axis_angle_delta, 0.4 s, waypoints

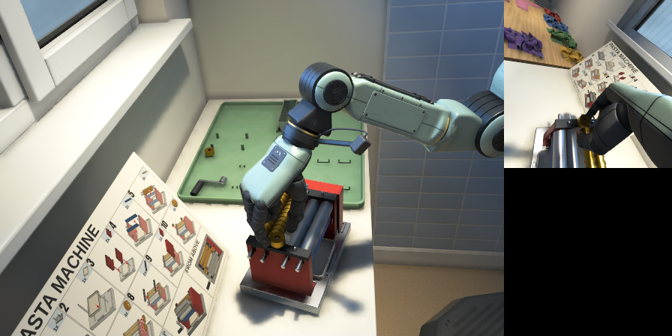R 274 598 157, 0 0 -100, 6 100 0, 18, tips 20 31 148, 20 85 151, 8 52 89, -14 48 80. Base. Camera -211 913 720, 70 -40 -59, -56 -82 -11

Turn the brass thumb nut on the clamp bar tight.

position: 0.7 2.3 0.1; rotation: 0.10 -0.54 -0.83 0.2; gripper: 1.5; thumb: 0.0 0.0 0.0; index: 0.0 -0.7 -0.1; middle: 0.0 0.0 0.0; ring: 0.0 0.0 0.0
base: 0.0 0.0 0.0
